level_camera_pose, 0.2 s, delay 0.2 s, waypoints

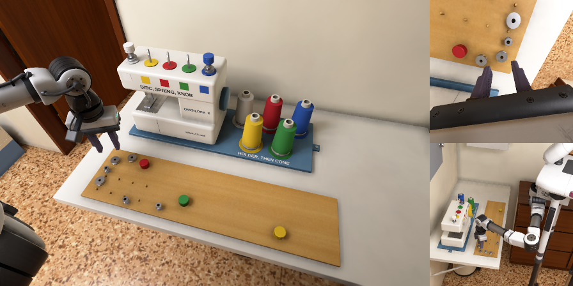R -301 510 428, 0 100 0, -98 0 -20, 36. Base. Camera 588, -1 76 65, 100 1 0
R425628357500600500402500480036 B500500500

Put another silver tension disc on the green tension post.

R424633357500600500403500476036 B500501500
